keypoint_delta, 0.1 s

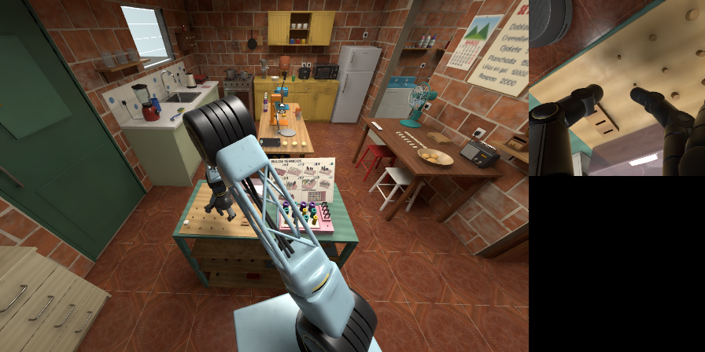R -216 802 599, 0 100 0, -81 0 59, 37, tips 0 -31 176, 30 123 158, 0 29 178, -30 124 157. Base. Head -15 41. Camera 1766, 0 65 76, 100 0 0

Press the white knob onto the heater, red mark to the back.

R458505502508500506490500495t500499500i500502499m500500500r500500500 B500500500
